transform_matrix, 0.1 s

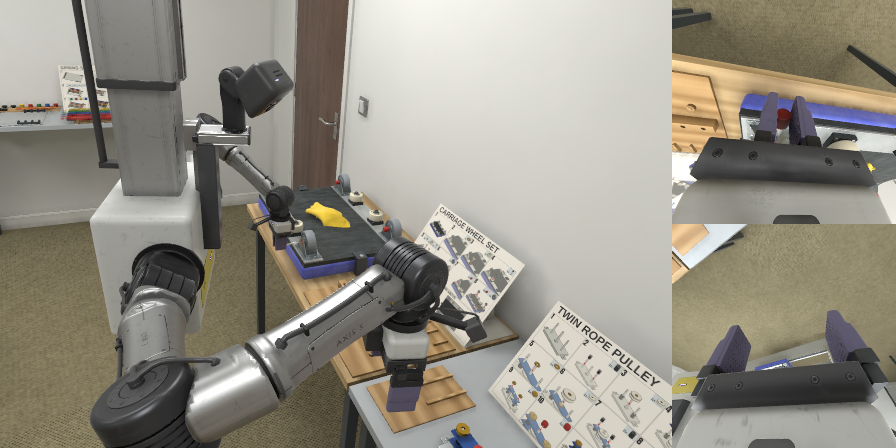R 407 -449 438, 0 0 -100, 0 -100 0, 94. L 262 478 112, 0 0 -100, -28 96 0, 17. Base. Camera 233 -927 932, 14 88 -46, 99 -12 7
right matrix: 1.000 0.001 0.000 0.407 0.001 -1.000 -0.001 -0.449 0.000 0.001 -1.000 0.438; gripper: 0.094
left matrix: -0.961 -0.276 -0.001 0.262 -0.276 0.961 0.000 0.478 0.001 0.000 -1.000 0.112; gripper: 0.017
base: 0.000 0.000 0.000

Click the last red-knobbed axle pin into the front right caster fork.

left matrix: -0.961 -0.276 -0.001 0.267 -0.276 0.961 0.000 0.479 0.000 0.000 -1.000 0.112; gripper: 0.000
